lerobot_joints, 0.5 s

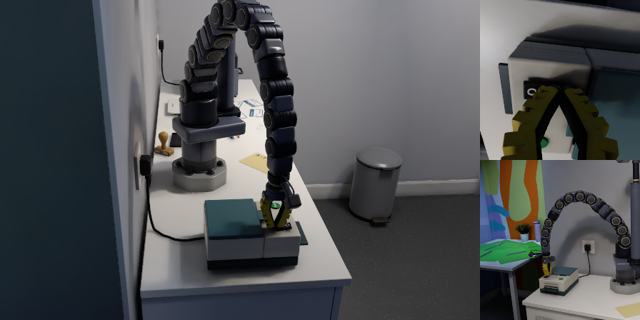R joints 3 15 -3 25 7 12 16, 418 -5 107, 0 0 -100, -36 -93 0, 0. Camera 1116 -487 661, -78 44 -44, 47 88 3
{"j1.pos": 3.0, "j2.pos": 15.4, "j3.pos": -2.9, "j4.pos": 24.8, "j5.pos": 7.3, "j6.pos": 11.5, "j7.pos": 16.1, "grip.pos": 0}

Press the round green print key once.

{"j1.pos": -3.2, "j2.pos": 11.9, "j3.pos": -2.9, "j4.pos": 29.3, "j5.pos": 10.1, "j6.pos": 9.0, "j7.pos": 18.3, "grip.pos": 0}
